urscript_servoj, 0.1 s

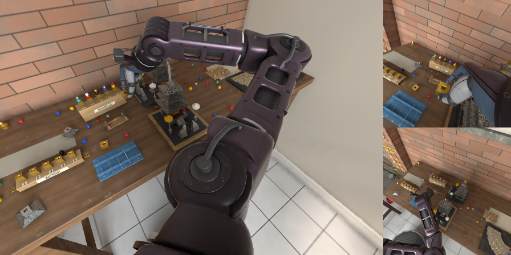R joints 80 113 -70 125 80 -59 64, 358 -424 1021, 23 31 -92, 78 -63 -1, 13, tips 13 21 104, 12 56 106, 5 37 55, -8 35 49, -18 34 45. Torso joints 611. Base. Head -75 49. Camera 69 -79 1330, 17 -63 -75, -97 -26 0
servoj([1.3933, 1.9744, -1.2199, 2.1885, 1.4009, -1.0263, 1.1252])
rq_move(214)
set_thumb([0.013, 0.021, 0.104])
set_index([0.012, 0.056, 0.106])
set_middle([0.005, 0.037, 0.055])
set_ring([-0.008, 0.035, 0.049])
set_little([-0.018, 0.034, 0.045])
set_torso([0.611])
set_base([0.000, 0.000, 0.0000])
set_head([-1.3109, 0.8520])

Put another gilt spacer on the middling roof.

servoj([1.4198, 2.0544, -1.1566, 2.0580, 1.5777, -1.0701, 0.8977])
rq_move(255)
set_thumb([0.013, 0.028, 0.103])
set_index([0.014, 0.048, 0.104])
set_base([0.000, 0.000, -0.0001])
